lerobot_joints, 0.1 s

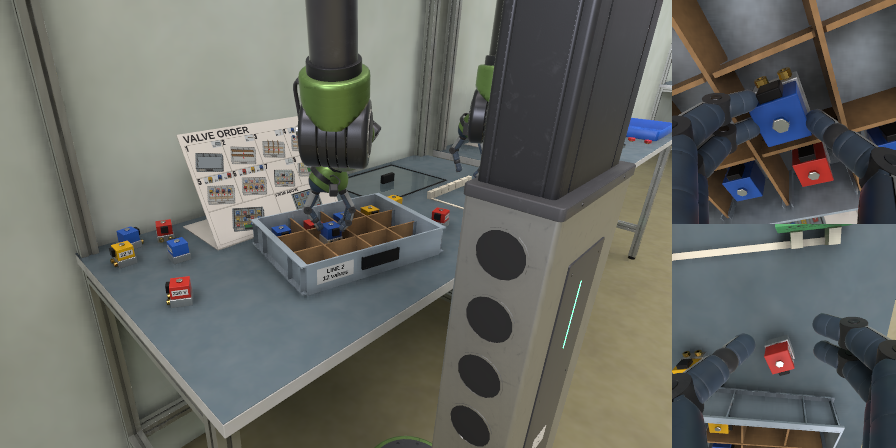R joints 65 -10 108 36 -81 115, 288 -511 151, 0 0 -100, -100 0 0, 44, tips 0 -31 146, 12 30 147, -12 30 147. L joints -52 9 76 -37 -93 -76, 390 -75 80, -1 -4 -100, 64 77 -4, 34, tips 0 25 145, 12 -28 146, -12 -25 147. Torso joints 816. Base. Camera -319 583 512, 66 -63 -41, -69 -73 1
{"right_j1.pos": 64.7, "right_j2.pos": -9.6, "right_j3.pos": 108.0, "right_j4.pos": 35.9, "right_j5.pos": -80.8, "right_j6.pos": 115.1, "right_grip.pos": 35, "right_thumb_x.pos": 0.0, "right_thumb_y.pos": -30.7, "right_thumb_z.pos": 145.7, "right_index_x.pos": 11.5, "right_index_y.pos": 29.6, "right_index_z.pos": 146.8, "right_middle_x.pos": -11.5, "right_middle_y.pos": 30.1, "right_middle_z.pos": 146.9, "left_j1.pos": -52.0, "left_j2.pos": 8.6, "left_j3.pos": 76.4, "left_j4.pos": -37.2, "left_j5.pos": -92.9, "left_j6.pos": -76.4, "left_grip.pos": 27, "left_thumb_x.pos": 0.0, "left_thumb_y.pos": 24.8, "left_thumb_z.pos": 144.9, "left_index_x.pos": 11.5, "left_index_y.pos": -27.7, "left_index_z.pos": 146.2, "left_middle_x.pos": -11.5, "left_middle_y.pos": -24.8, "left_middle_z.pos": 146.6, "t1.pos": 816.2, "forward.pos": 0.0, "left.pos": 0.0, "turn_left.pos": 0.0}

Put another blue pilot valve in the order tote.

{"right_j1.pos": 64.7, "right_j2.pos": -9.6, "right_j3.pos": 108.1, "right_j4.pos": 36.0, "right_j5.pos": -80.8, "right_j6.pos": 115.1, "right_grip.pos": 34, "right_thumb_x.pos": 0.0, "right_thumb_y.pos": -30.2, "right_thumb_z.pos": 145.7, "right_index_x.pos": 11.5, "right_index_y.pos": 29.8, "right_index_z.pos": 146.8, "right_middle_x.pos": -11.5, "right_middle_y.pos": 29.4, "right_middle_z.pos": 147.2, "left_j1.pos": -52.1, "left_j2.pos": 9.1, "left_j3.pos": 72.4, "left_j4.pos": -37.2, "left_j5.pos": -89.9, "left_j6.pos": -74.2, "left_grip.pos": 15, "left_thumb_x.pos": 0.0, "left_thumb_y.pos": 9.2, "left_thumb_z.pos": 140.1, "left_index_x.pos": 11.5, "left_index_y.pos": -16.4, "left_index_z.pos": 143.5, "left_middle_x.pos": -11.5, "left_middle_y.pos": -9.9, "left_middle_z.pos": 141.7, "t1.pos": 816.3, "forward.pos": 0.1, "left.pos": 0.0, "turn_left.pos": 0.0}
